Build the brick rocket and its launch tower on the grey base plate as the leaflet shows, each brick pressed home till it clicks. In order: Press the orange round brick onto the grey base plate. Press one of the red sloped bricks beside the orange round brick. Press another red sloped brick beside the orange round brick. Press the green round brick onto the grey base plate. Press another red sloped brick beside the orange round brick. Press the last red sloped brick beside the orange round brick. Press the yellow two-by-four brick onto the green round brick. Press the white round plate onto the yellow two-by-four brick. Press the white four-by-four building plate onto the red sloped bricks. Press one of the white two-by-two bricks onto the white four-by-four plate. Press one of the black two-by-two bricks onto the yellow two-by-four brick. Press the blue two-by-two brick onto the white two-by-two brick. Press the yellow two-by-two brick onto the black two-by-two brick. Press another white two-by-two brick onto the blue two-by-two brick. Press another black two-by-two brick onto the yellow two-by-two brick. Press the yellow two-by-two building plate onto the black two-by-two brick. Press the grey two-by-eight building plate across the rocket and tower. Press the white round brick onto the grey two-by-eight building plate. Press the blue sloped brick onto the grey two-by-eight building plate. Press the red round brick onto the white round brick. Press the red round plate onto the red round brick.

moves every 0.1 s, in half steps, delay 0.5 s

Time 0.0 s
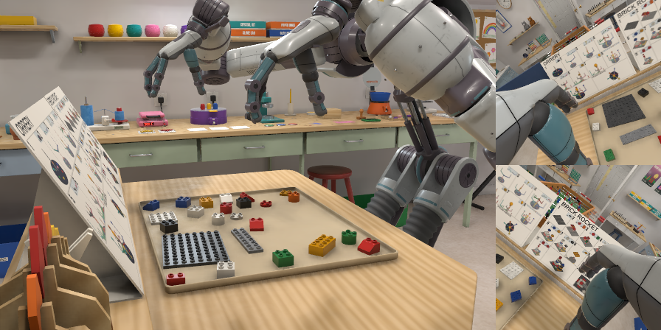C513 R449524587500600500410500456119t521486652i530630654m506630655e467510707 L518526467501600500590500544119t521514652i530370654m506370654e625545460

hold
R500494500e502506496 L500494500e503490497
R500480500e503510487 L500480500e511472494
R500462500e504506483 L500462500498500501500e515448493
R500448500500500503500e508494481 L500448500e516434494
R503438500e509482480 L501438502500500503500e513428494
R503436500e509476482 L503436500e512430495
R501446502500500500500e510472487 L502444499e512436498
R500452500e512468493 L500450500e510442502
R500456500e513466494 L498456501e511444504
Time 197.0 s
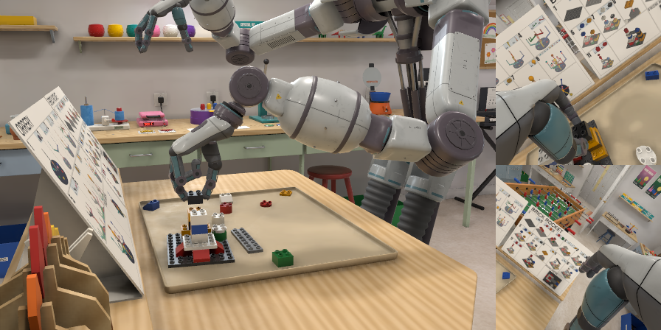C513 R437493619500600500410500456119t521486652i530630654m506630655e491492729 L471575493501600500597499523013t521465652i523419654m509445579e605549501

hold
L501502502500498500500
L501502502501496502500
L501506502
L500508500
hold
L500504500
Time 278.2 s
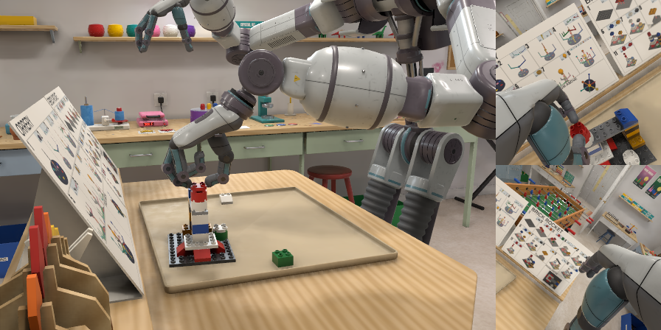C513 R437493619500600500410500456119t521486652i530630654m506630655e491491729 L476565470498600509598500520013t525466634i526421636m509444578e614523474

L498518501t500490496i502511495
L498524501t500488495i502512494
L498524501t501487495i502514494
L498524501t501485494i502515493
L498524501i502516493
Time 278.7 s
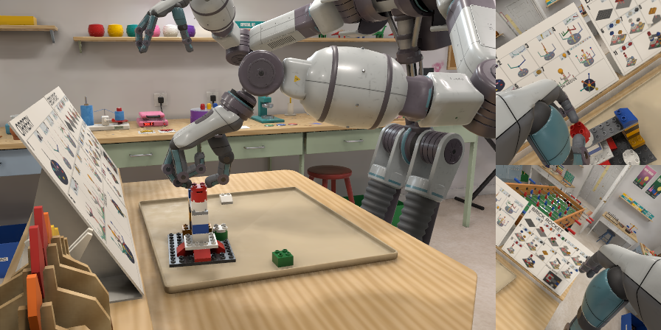C513 R437493619500600500410500456119t521486652i530630654m506630655e491492729 L476565470498600509598500520013t525466634i527421636m509444579e615522473

hold
hold
hold
L500512500
L502502499500500500500t501488496i502512496
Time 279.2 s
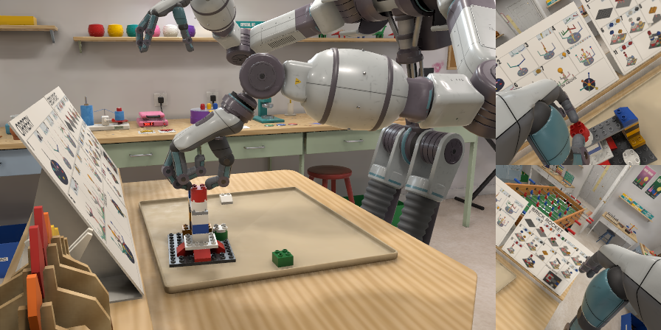C513 R438493620500600500410500456119t521486652i530630654m506630655e491492729 L476566470498600509598500520013t524466633i526421635m509444579e614523474

L500500500t501496499i501504499
L501500502t500501500i500500499
Li500499500
Lt500502500i500499500
Li500498500
Lt500503500i499495500m500501503
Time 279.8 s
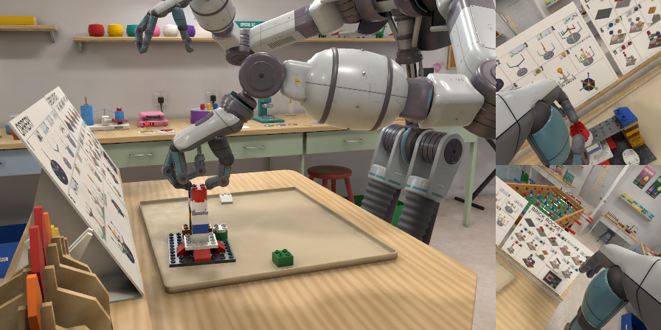C513 R437494619500600500410500456119t521486652i530630654m506630655e491492729 L476566470498600509598500520013t524466634i526421635m509444579e615523473

Lt500504500i499494500m500501508
Lt500502500i499495500m500502509
Lm500500509
L500500500t500501500i500498500
L500488500t500504500i499496500m500499504
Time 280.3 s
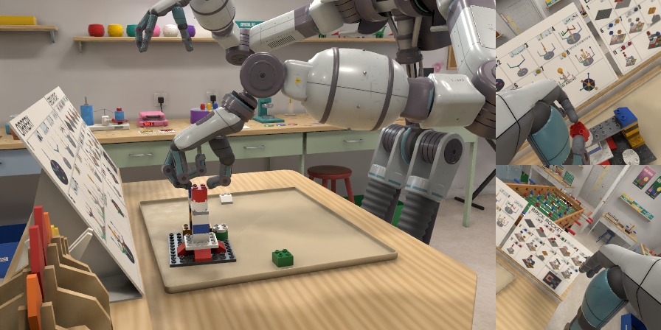C513 R437493619500600500410500456119t521486652i530630654m506630655e491492729 L476566471498600509598500520017t524469634i526418635m509445580e615523473

L502474499t500504500i499496500
L505456493
L513448487i500499500
L531446469t500504503i499496503
L552454452t497507509i498494509
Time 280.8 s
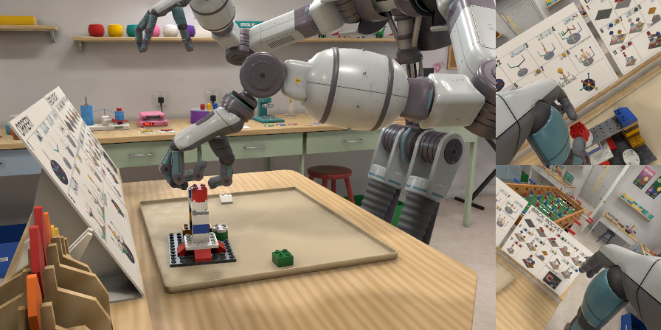C513 R437493619500600500410500456119t521486652i530630654m506630655e491492729 L476565471498600509598500520024t524472633i525411635m509445592e615522473

L561462442t497509514i498494512
L561468442t497506511i499498508
L555472444t497502505i499497505
L547476453t497501501
L536482462t501500500
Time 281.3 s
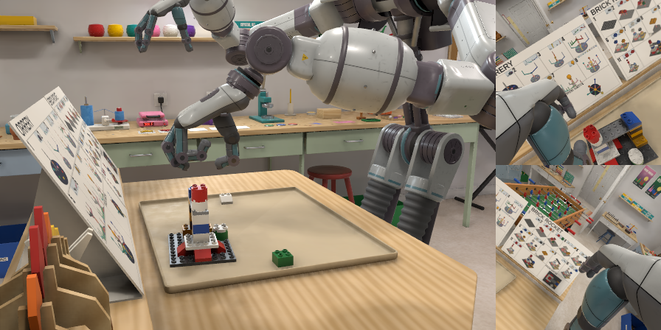C513 R437493619500600500410500456119t521486652i530630654m506630655e491492729 L482553465498600509598501520033t523479638i523405640m509445593e620517469

L528486472t503499499
L517492483t503501500
hold
Lt500501501
hold
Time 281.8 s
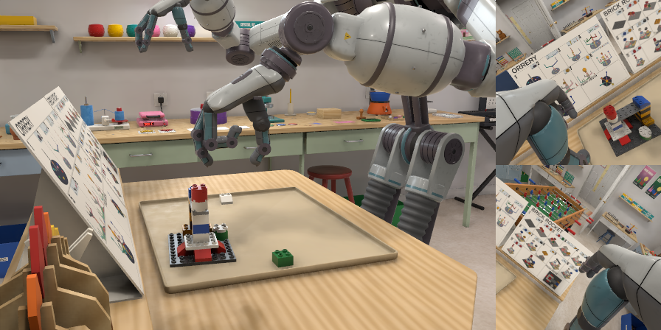C513 R437493619500600500410500456119t521486652i530630654m506630655e491492729 L495545453498600509598501520042t519485648i522399650m509445593e632510464

hold
hold
hold
hold
hold
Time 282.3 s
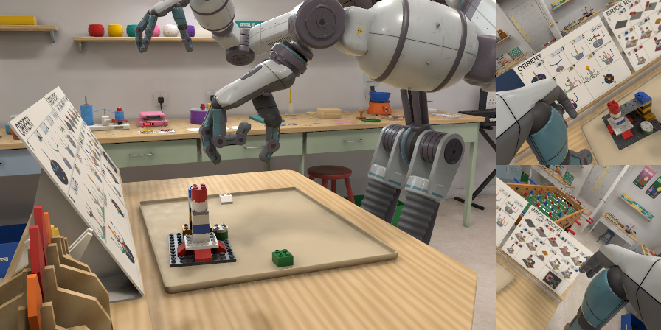C513 R437493619500600500410500456119t521486652i530630654m506630655e491492729 L497544450498600509598500520043t522485649i522399650m509445593e634508464

hold
hold
hold
hold
hold
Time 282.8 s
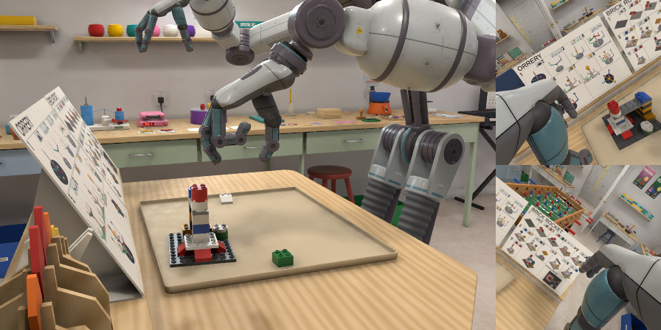C513 R437493619500600500410500456119t521486652i530630654m506630655e491492729 L497544450498600509598500520043t521485649i522399650m509445593e634508464

done
